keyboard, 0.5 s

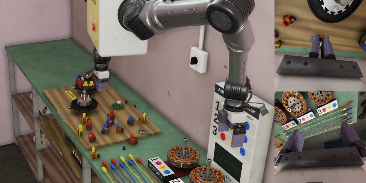R 338 758 1324, 0 100 0, 24 0 -97, 94. L -147 948 2090, 0 100 1, -41 0 91, 9. Base. Camera 1893, 1 42 91, 100 -4 0

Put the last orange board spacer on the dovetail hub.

L> a48 f16 q7 x9
